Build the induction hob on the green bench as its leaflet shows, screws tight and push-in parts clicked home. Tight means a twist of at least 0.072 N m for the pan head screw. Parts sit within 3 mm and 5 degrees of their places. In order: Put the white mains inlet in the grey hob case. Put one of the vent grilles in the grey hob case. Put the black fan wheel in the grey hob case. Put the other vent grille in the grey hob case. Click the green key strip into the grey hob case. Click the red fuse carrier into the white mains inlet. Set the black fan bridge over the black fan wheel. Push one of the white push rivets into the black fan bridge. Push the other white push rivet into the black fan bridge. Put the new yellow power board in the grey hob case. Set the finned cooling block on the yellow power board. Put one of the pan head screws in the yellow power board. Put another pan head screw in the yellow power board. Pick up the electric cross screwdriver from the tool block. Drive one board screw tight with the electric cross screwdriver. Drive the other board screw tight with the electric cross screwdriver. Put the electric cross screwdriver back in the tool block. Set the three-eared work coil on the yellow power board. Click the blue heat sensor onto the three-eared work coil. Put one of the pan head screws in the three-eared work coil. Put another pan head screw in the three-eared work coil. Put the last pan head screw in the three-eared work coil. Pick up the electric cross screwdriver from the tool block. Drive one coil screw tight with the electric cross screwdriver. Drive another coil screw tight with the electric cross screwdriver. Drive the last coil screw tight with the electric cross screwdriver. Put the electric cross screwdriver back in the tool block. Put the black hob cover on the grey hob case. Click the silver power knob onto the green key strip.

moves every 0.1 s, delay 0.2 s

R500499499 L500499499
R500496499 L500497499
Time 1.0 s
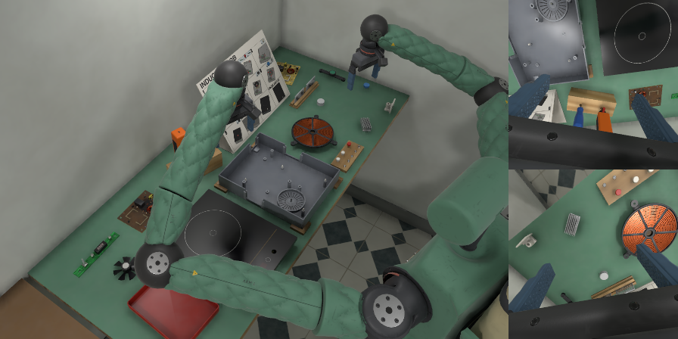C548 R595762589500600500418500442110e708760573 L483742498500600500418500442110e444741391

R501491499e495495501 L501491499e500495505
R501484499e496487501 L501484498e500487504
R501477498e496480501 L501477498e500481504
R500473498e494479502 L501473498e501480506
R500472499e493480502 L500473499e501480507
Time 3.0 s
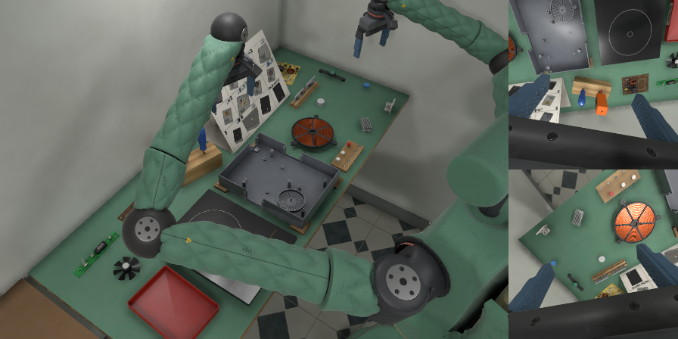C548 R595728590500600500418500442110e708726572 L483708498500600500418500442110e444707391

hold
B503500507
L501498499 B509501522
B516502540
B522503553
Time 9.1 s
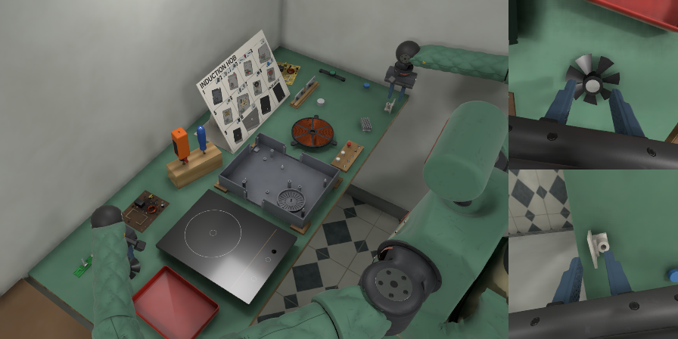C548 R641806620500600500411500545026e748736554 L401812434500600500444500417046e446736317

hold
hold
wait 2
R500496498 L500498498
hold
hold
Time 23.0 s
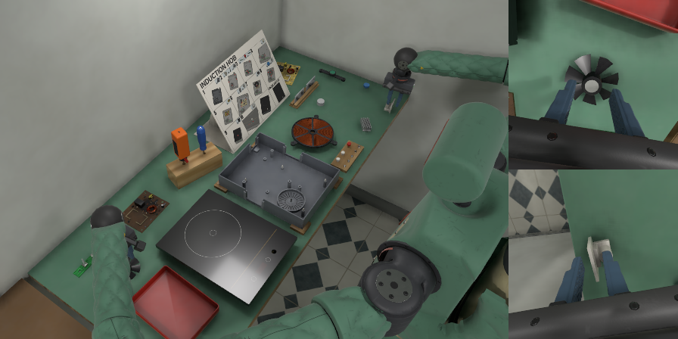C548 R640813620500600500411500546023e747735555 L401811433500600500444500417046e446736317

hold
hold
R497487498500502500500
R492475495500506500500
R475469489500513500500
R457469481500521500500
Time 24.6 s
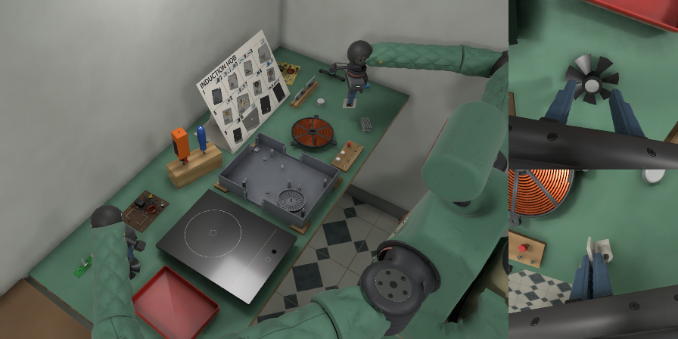C548 R581791596500600500520500598003e708738583 L401812433500600500444500417046e447736317

R442490475500547500500e436500523
R441489474500547501500e434498520
R440490474500547501500e432499517
R438491474500547501500e429499514
R438493474500545500500e426499510
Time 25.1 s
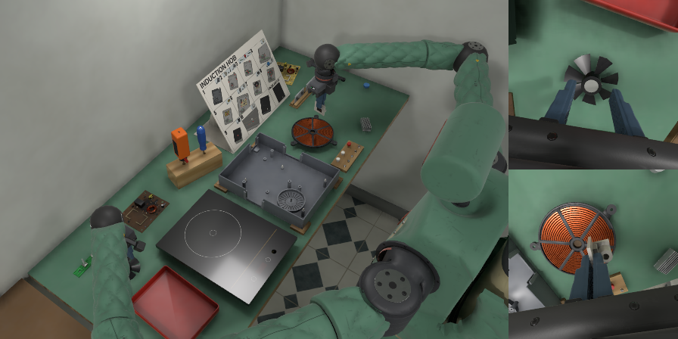C548 R554787584500600500582500557003e677737593 L400812433500600500444500417046e447736316

R438493475500544500500
R439495475500541500500
R439498474500537501500
R440503475500533501500
R443509476501529501500e433503493
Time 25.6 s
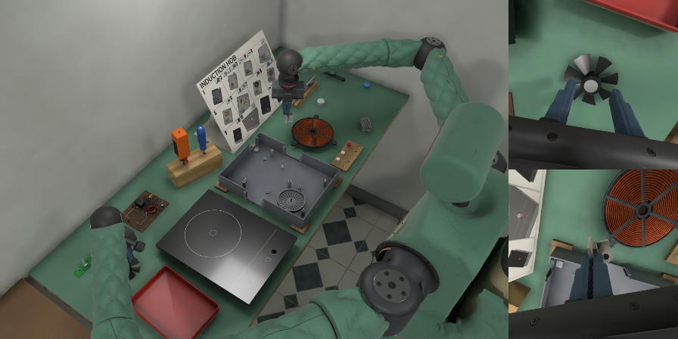C548 R518784569500600500597499477003e641736596 L400812433500600500444500417046e447736316

R454516481501523501500
R473521489500515501500
R490521495499508501500
R499514500
R502507500
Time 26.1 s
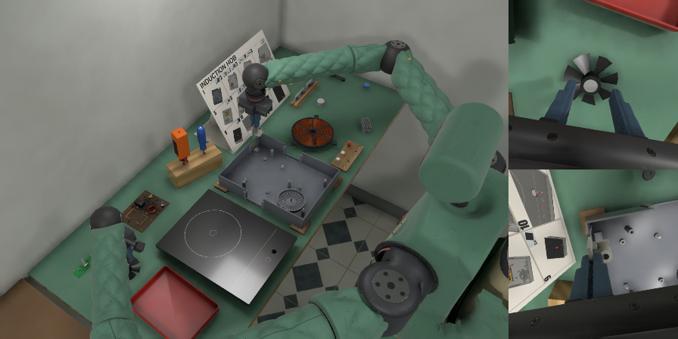C548 R498792561500600500584500445003e621739593 L400812433501600500444500417046e447736316

hold
hold
hold
hold
hold
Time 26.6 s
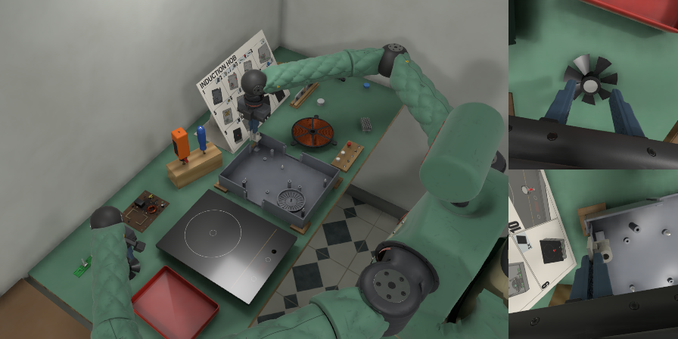C548 R498795561500600500583500445003e621741593 L400812433500600500445500417046e447736316

hold
R502499502
R503499502
hold
hold
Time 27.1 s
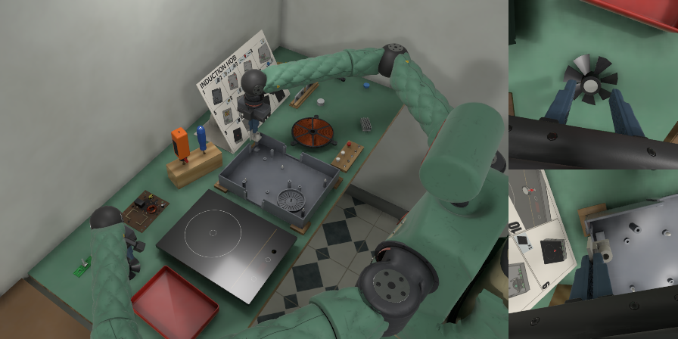C548 R498795561500600500583500445003e621741593 L400812433500600500444500417046e447736316

hold
R501499500
R500501499
R499503499
R500505500
R501504500
R501504500
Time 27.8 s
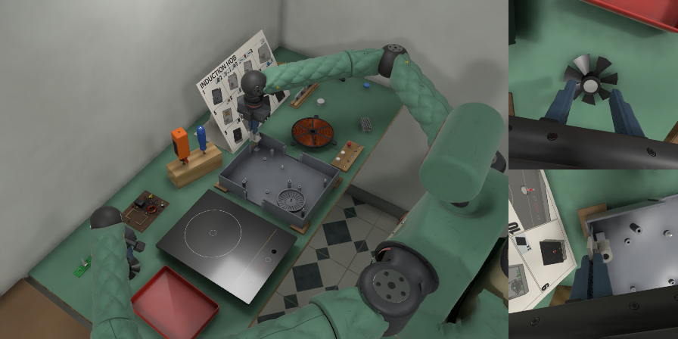C548 R498797561500600500583500445003e621741593 L400812433500600500444500417046e447736316

R501504500
R502504500
R502504500
R501505500
R501505500
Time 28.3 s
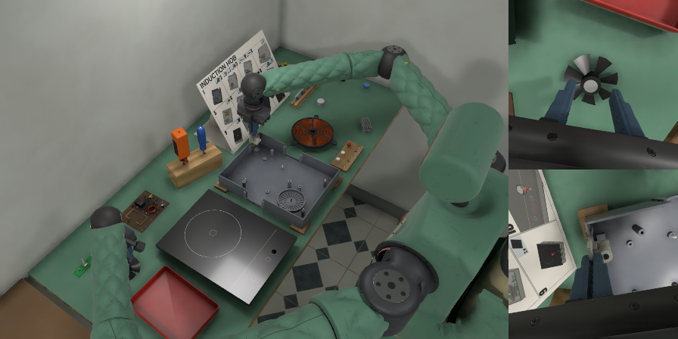C548 R498800561500600500583500445003e621743593 L400812433500600500444500417046e447736316

R501504500
R502504500
R502504500
R502504500500501500500
R501504500
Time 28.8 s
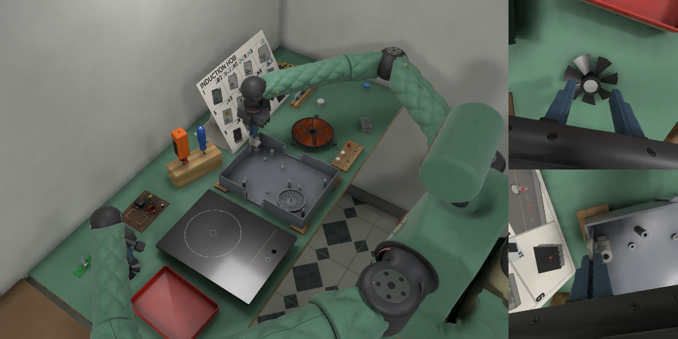C548 R498803561500600500583500444003e621744593 L400812433500600500444500417046e447736316

R501504500
R501504500
R501504500
R501504500
R501504500
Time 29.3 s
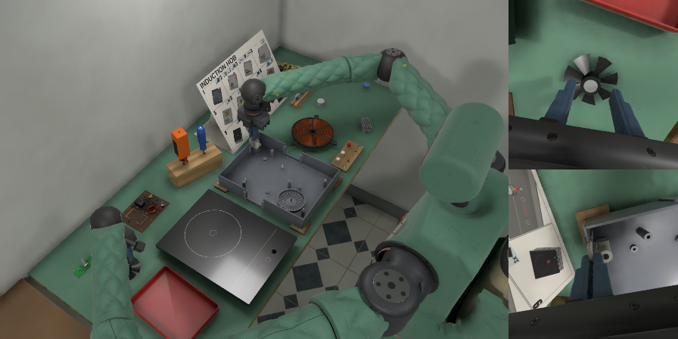C548 R498805561500600500583500444003e621745593 L400812433500600500444500417046e447736316

R502504500
R502505500
R502505500
R501504500
R501504500
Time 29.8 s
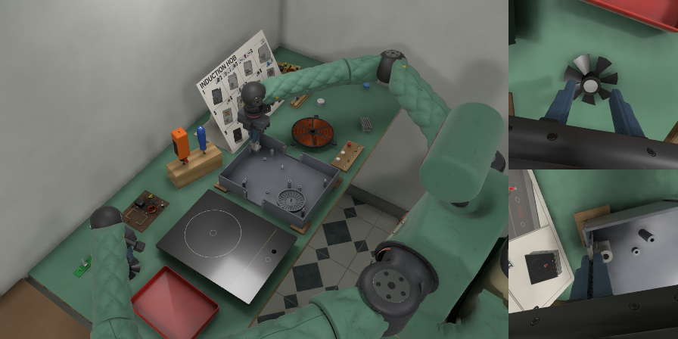C548 R498808561500600500583500444003e621747593 L400812433500600500444500417046e447736316

R501503500
hold
hold
R501501500
R501499500500500500514
R501499500500500500511
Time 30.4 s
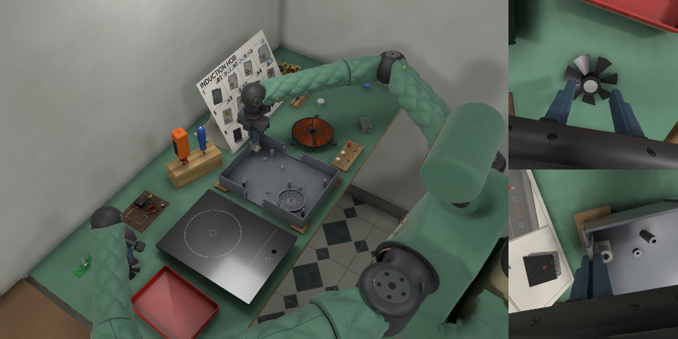C548 R498809561500600500583500444003e621747592 L400812433500600500444500417046e447736316

hold
hold
hold
hold
hold
hold
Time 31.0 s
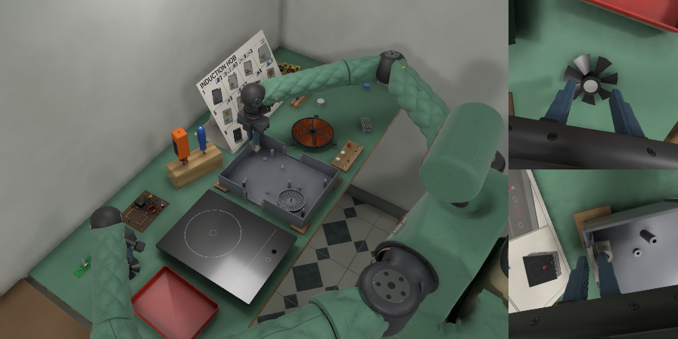C548 R498809561500600500583500444014e621747592 L400812433500600500444500417046e447736316

hold
hold
R501498499
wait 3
R501488500
R502477501e497491500
R507467509e501486501
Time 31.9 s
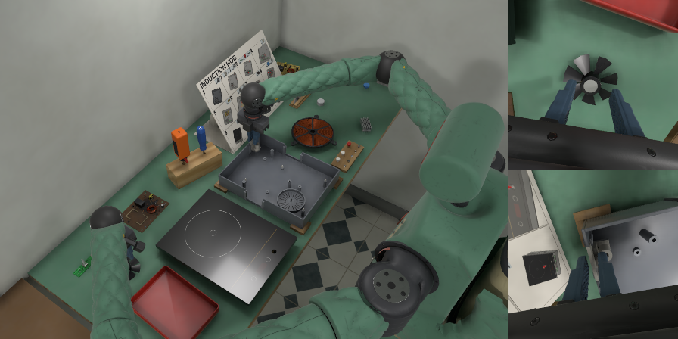C548 R498808561500600500583500444014e620747592 L400812433500600500444500417046e447736316

R515464519500500500504e511483503
R525468533e521489504
R532478544500500500503e531493505
R536486551
R538491554
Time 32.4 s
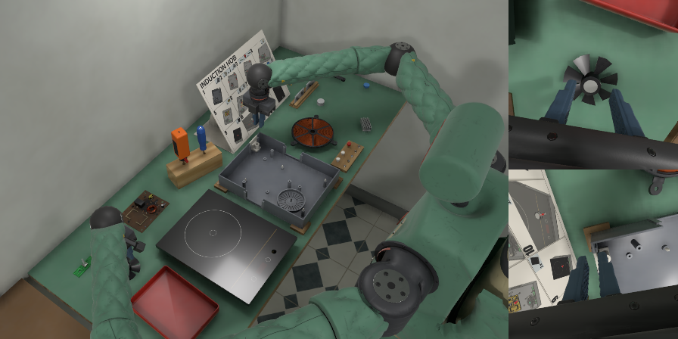C548 R506793573500600500583500444018e631739595 L400811433500600500444500417046e447735316

R537491555
R537494553
R537496552
R538498553500500500504e526498500
R538499553
